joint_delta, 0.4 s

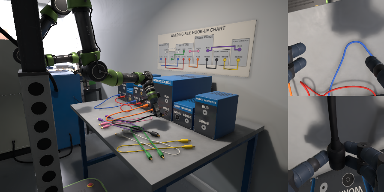R joints -7 1 84 -41 -96 -49, 491 -265 882, 28 -14 -95, 47 88 1, 18, tips 0 -17 144, 12 18 146, -12 18 146. L joints 3 -43 138 -37 -79 -107, 229 291 1004, 5 -2 -100, 29 96 0, 84, tips 0 51 145, 12 -50 146, -12 -50 147. Torso joints 794. Base. Camera -149 -1044 1230, 55 80 -22, 82 -57 0

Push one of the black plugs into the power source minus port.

R449527444478667354485t500523489i500480492m500479491 L500500500500500500501t500501500i500500500m500499500 B500500500
